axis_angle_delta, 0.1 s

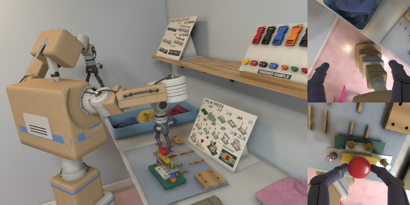R 243 -399 923, 0 0 -100, -45 -89 0, 43, tips 0 -29 146, 0 30 147. L 377 159 1160, 0 0 -100, 0 -100 0, 126, tips 0 75 146, 0 -74 147. Base. Camera -624 -977 1497, 78 55 -30, 54 -83 -10

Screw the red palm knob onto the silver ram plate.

right position: 0.0 0.0 -0.3; gripper: 2.8; thumb: 0.0 1.6 -0.5; index: 0.0 -2.5 -0.8
left position: 0.0 0.0 0.0
base: 0.0 0.0 0.0
